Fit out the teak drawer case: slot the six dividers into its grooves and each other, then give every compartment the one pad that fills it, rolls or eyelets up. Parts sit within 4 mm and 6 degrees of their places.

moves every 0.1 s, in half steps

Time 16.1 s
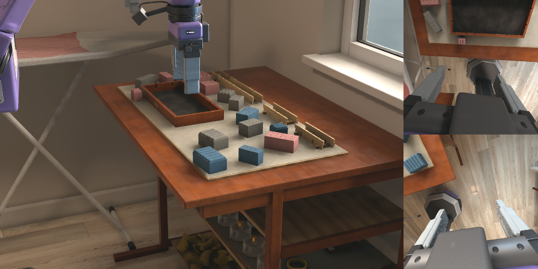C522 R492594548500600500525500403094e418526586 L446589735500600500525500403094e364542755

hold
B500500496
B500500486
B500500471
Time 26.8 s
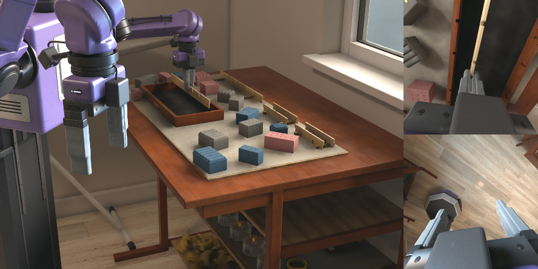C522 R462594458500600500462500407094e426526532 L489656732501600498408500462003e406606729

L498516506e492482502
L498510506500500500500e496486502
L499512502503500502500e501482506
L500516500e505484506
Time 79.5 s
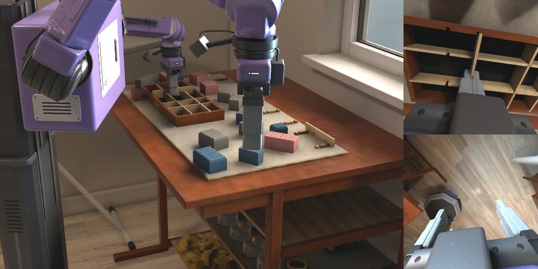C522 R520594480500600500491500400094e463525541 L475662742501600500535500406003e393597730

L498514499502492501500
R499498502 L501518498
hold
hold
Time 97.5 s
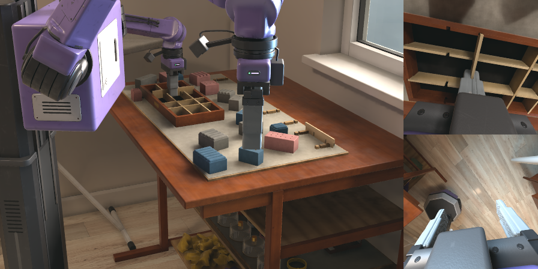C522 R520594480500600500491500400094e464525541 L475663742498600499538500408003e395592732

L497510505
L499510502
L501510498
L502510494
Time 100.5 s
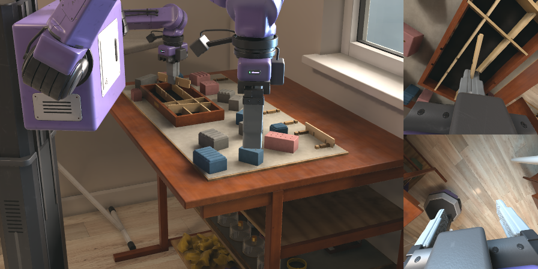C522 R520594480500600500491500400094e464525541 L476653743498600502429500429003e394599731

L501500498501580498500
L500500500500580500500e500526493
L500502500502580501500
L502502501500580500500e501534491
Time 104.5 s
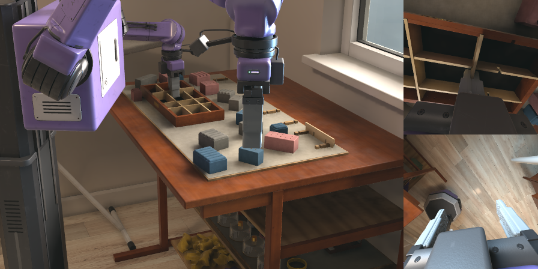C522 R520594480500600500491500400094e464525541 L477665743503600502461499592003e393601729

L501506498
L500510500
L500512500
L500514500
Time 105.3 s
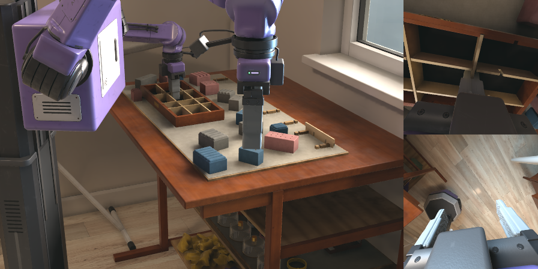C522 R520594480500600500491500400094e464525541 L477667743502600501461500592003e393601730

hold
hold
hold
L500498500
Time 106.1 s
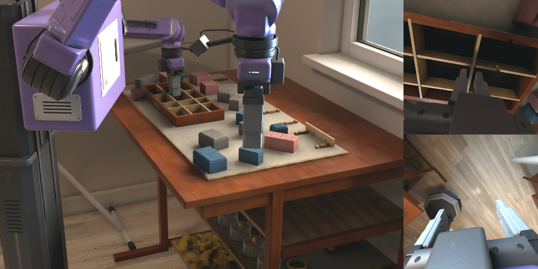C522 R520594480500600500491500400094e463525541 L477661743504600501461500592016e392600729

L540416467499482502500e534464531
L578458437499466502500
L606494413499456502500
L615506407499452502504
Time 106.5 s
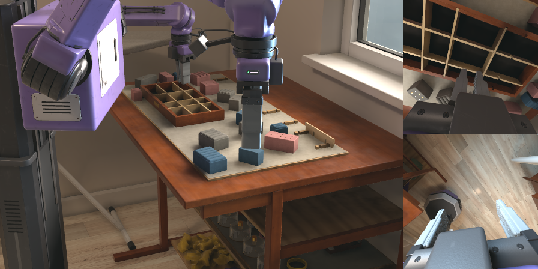C522 R520594480500600500491500400094e463525541 L488650734503600501447500584016e402593737

L615506404499450502500
L614504406499450502500
L615502404498450499500
L615504404498450499500
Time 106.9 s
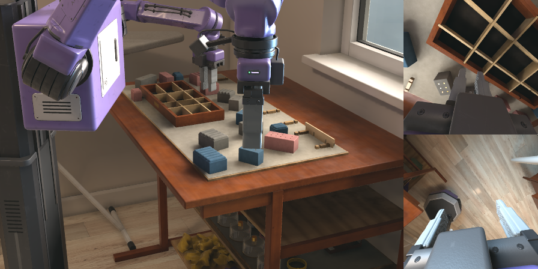C522 R520594480500600500491500400094e463525541 L508651718501600502424500565020e429589745

L615504404498450499500
L615504407498450499500
L615502407498450499500
L617502406498450499500
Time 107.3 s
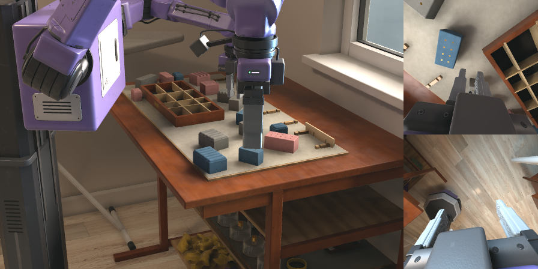C522 R520594480500600500491500400094e464525541 L528652701500600501408500539020e456586742

L615502404498450499500
L617504406498450499500
L614504406498450499500e621496416
L615502407499450497500e611498407
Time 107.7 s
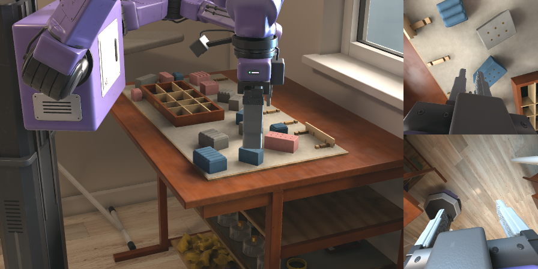C522 R520594480500600500491500400094e464525541 L549653685499600501400499509020e480584730

L615502404499450497500e605504395
L617502406499450497500e596502382
L615504407498452499500e588510369
L608506414499454497500
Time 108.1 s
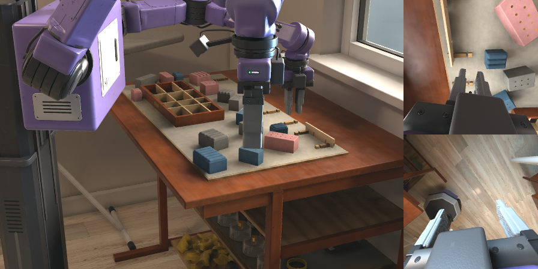C522 R520594480500600500491500400094e464525541 L569654668499600500402499479020e498584709

L582512435499464497500
L553518459499476497500
L527516482
L513510495499496497500
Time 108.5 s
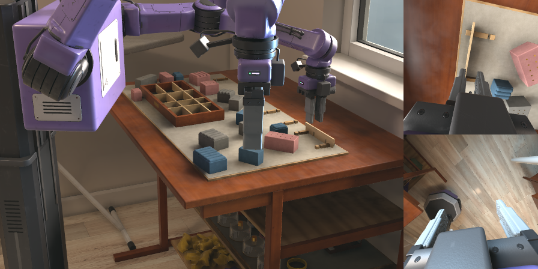C522 R520594480500600500491500400094e463525541 L580656658499600500407499462020e505587692

hold
hold
L502500501
hold
hold
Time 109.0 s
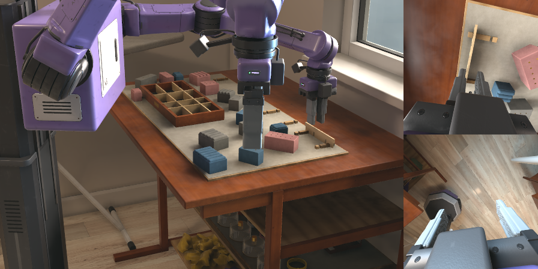C522 R520594480500600500491500400094e464525541 L581657658500600500408500462020e505587692

L509514494
L516528487
L516544487
L510548492
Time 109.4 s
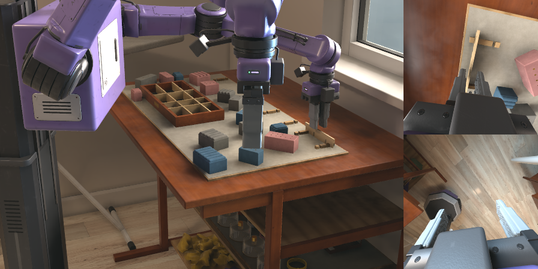C522 R520594480500600500491500400094e463525541 L583661657500600500408500462020e506590687

L503536499
hold
hold
L500498500500498500480
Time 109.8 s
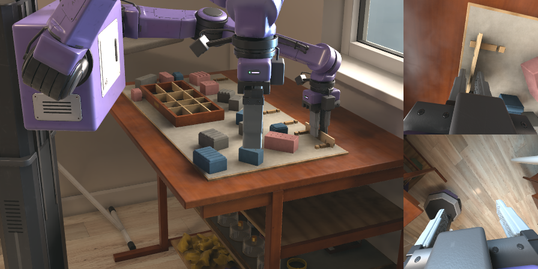C522 R520594480500600500491500400094e464525541 L583665657500600500408500462020e506592685

hold
hold
L500500500
hold
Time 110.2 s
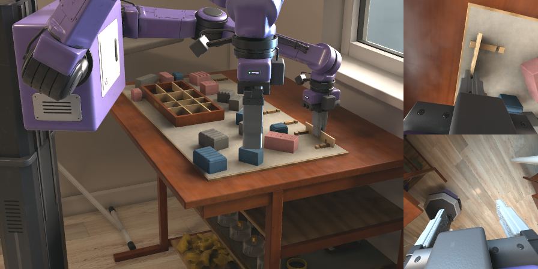C522 R520594480500600500491500400094e464525541 L583665657500600500408500461003e506592685

hold
L500480500
L497460505
L477434523500490500500e489464561
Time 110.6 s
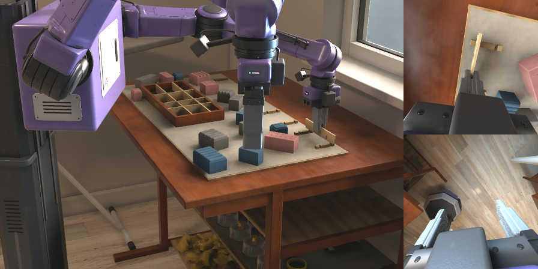C522 R520594480500600500491500400094e464525541 L583661657500600500408500461003e506591686

L450426544500480500500
L422434567500468500500
L404454582499464502500
L394478590501460503500e422472631
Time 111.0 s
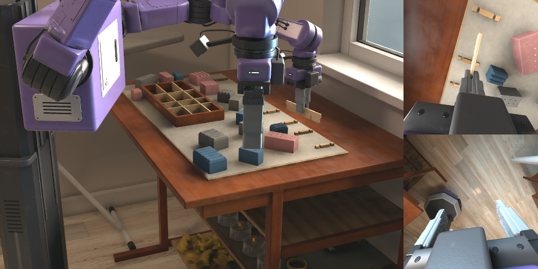C522 R520594480500600500491500400094e463525541 L570651668501600500417501445003e499582707

L392490589501458503500e416486617
L392498589501456503500
L393500591499456502500
L392502593499456502500
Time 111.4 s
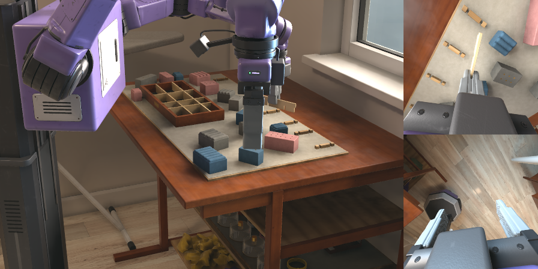C522 R520594480500600500491500400094e464525541 L551650684502600500434501425003e483580727

L392500593501456503500
L393500591501458503500
L393500591501458503500
L394502590499458502500
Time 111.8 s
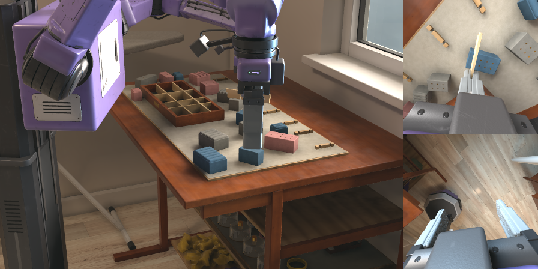C522 R520594480500600500491500400094e463525541 L532650700501600500456501410003e462582740

L393502591501456503500
L393502591501456503500
L392502593501456503500e358540511
L393500591499456502500e361538496
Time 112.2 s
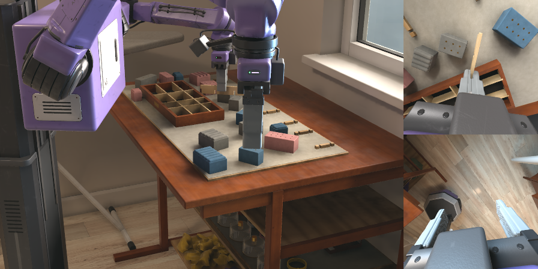C522 R520594480500600500491500400094e463525541 L514650716501600499481500402003e437591745

L392500593501456503500e364530486
L393500591502456501500
L393502594502458501500
L393500594502458501500
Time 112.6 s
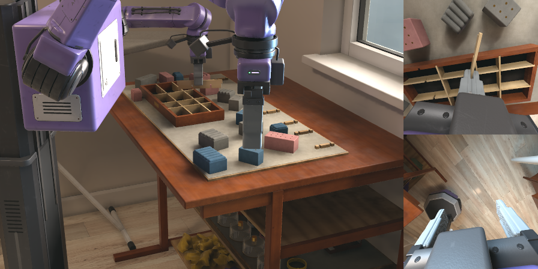C522 R520594480500600500491500400094e463525541 L495650732501600500507500400003e413596741

L393500594501458503500
L393502591501456503500e404512448
L398504588501458503500e419514449
L421512569502468501500
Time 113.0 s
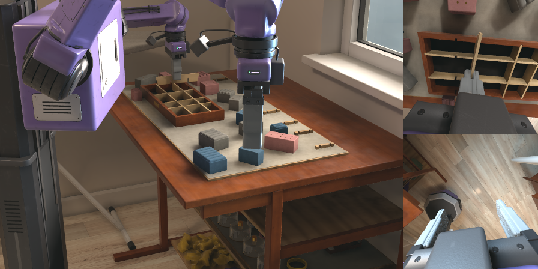C522 R520594480500600500491500400094e463525541 L477650748501600500533500405003e396599732

L448518544502480501500
L475518522500490500500
L488512511
L497504505500498500500
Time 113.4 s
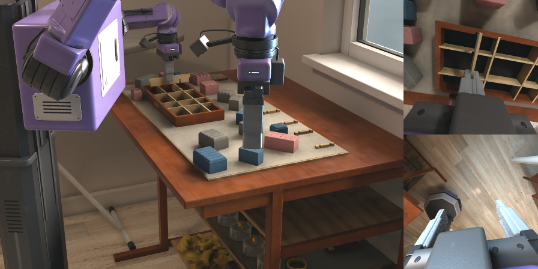C522 R520594480500600500491500400094e464525541 L472653752501600500539500408003e391601728

hold
hold
hold
L498514499503500495500
L498526496505500489500e479516478
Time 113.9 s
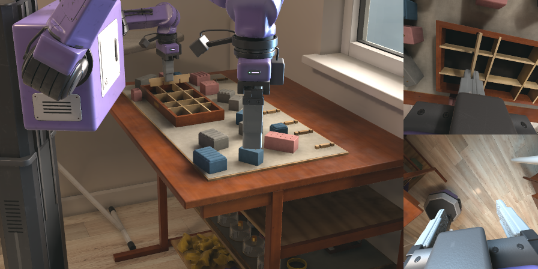C522 R520594480500600500491500400094e464525541 L472654752501600501539500408003e390601728

L495526497e478508480
L494516498e485494490
L496510499499500502500
L498512499498500506500
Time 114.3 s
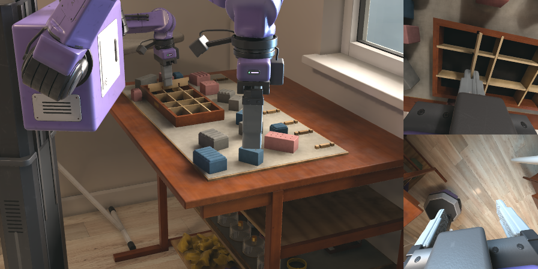C522 R520594480500600500491500400094e463525541 L471657751505600502539500408003e388601725

L500518500496500509500
L500520500496500509500
L499516502
L498510503
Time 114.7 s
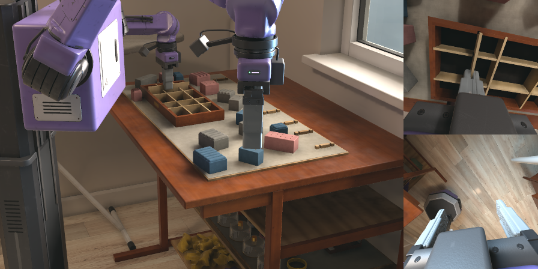C522 R520594480500600500491500400094e463525541 L471660752500600500539500408003e390600728

L498504506
L498502506
L498502503
hold
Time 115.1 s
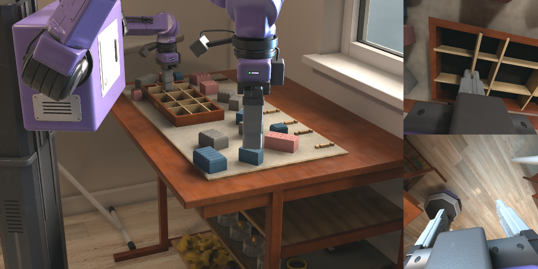C522 R520594480500600500491500400094e463525541 L471661752500600500539500408003e390600728

L500504500
L502502497
L502502494
L503504492
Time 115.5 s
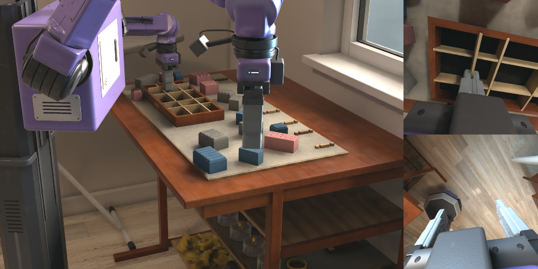C522 R520594480500600500491500400094e463525541 L471661752500600501539500408003e390600728

hold
hold
L499506497
L500510500
L500514500
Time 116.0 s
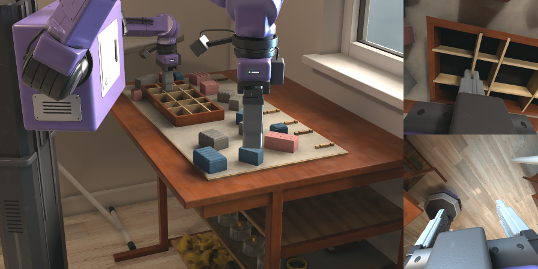C522 R520594480500600500491500400094e463525541 L471662752500600501539501408003e390600728

L500514500
hold
hold
hold
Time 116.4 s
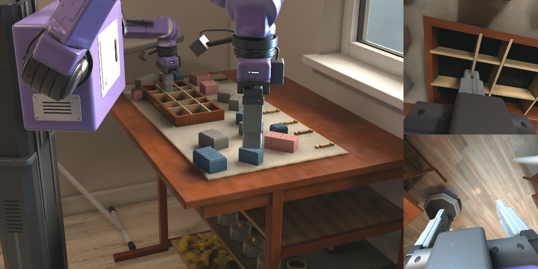C522 R520594480500600500491500400094e463525541 L471664752500600500539500408003e391601728

L500500500500500500513
hold
hold
hold
L500496500
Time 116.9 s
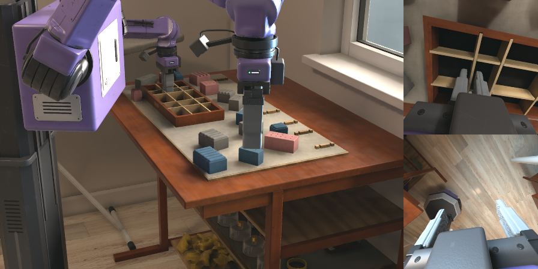C522 R520594480500600500491500400094e463525541 L471664752500600500539500408016e391601728

L500474500
L500448500e499486502
L500428500
L498428499
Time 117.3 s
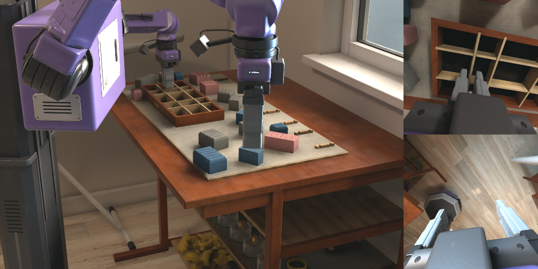C522 R520594480500600500491500400094e463525541 L471657752500600500539500408016e390599728

L500450500
L500476500
hold
hold
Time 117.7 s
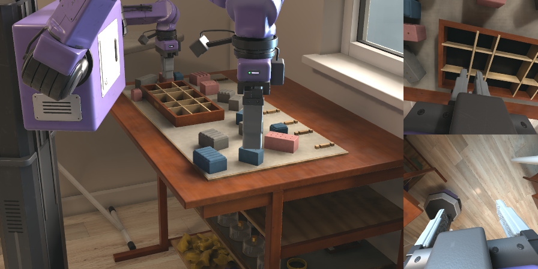C522 R520594480500600500491500400094e464525541 L471650752500600500539500408016e390596728

hold
B500500501
B499500510
B498500527
R501500503 L497500501 B497500546
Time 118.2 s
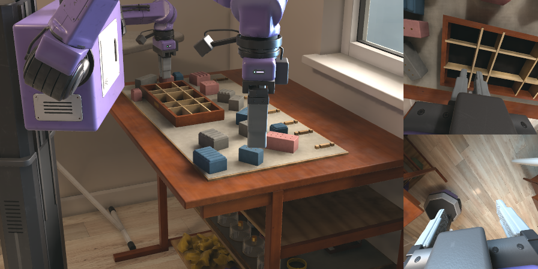C522 R523594483500600500494500400094e465525542 L467650753500600500541500409016e387596728

R501498506 L496500502 B497500561
L496500502 B497500568
R503500502 B496500568
B496500561
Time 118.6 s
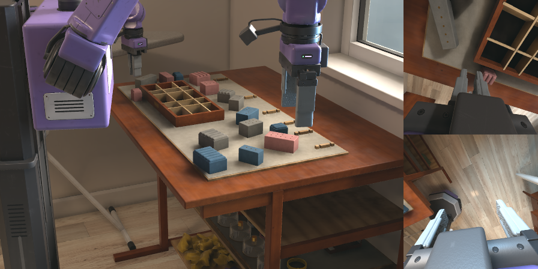C522 R544594506500600500512500401094e476525553 L439650761500600500557500418016e365596721

R499500497 B497500547
B499500530
R498500496 L503500499
R499502494 L506500499
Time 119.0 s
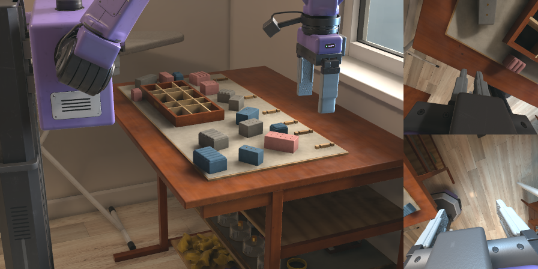C522 R552594519500600499522500402094e480525559 L423650763500600500565500424016e354596716

hold
hold
hold
hold
